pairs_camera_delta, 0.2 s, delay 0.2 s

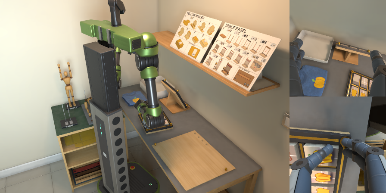R 35 241 1976, 4 86 50, -89 25 -37, 17, tips 0 -18 145, 12 16 146, -12 17 146. L -28 -370 2139, 76 26 59, 52 32 -80, 126, tips 0 75 145, 12 -74 147, -12 -74 147. Base. Camera 1268, -3 -86 -50

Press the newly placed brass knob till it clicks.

R: position x=+1 y=+18 z=+8 rotation rx=-0.1 ry=+0.1 rz=-0.1 grip=+2 thumb thumb_x=+0 thumb_y=+1 thumb_z=+0 index index_x=+0 index_y=+2 index_z=+1 middle middle_x=+0 middle_y=+1 middle_z=+0 | L: position x=-1 y=+0 z=-1 | base forward=+0 left=+0 turn_left=+0.0
